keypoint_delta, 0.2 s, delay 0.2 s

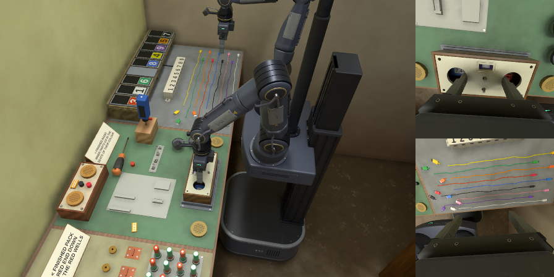R 87 798 1381, 0 100 0, 17 0 99, 110. L -7 995 775, 0 100 0, 15 0 99, 78. Base. Camera 1890, 1 72 69, 100 -2 0

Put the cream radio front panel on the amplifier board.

R500500500500500500500500500 L500501500502500510499500490 B500500500
